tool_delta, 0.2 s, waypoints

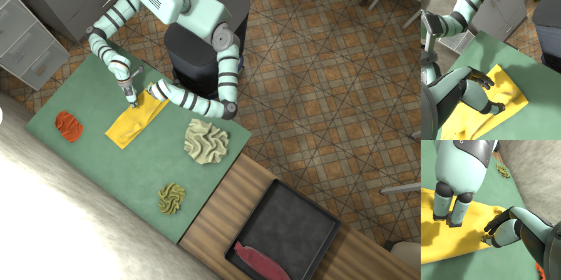R -357 1202 493, -1 100 7, 15 8 -99, 8, tips 13 29 105, 18 49 105, 4 50 105. L -258 1202 519, 8 100 -6, 82 -10 -57, 44, tips 13 -11 105, 17 -67 105, 3 -68 105. Base. Camera 1245, -1 97 25, 100 1 0

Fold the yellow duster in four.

R501502501500500500499t500500500m500500500 L501500501500500500501t500500500i500500500m500500500 B500500500
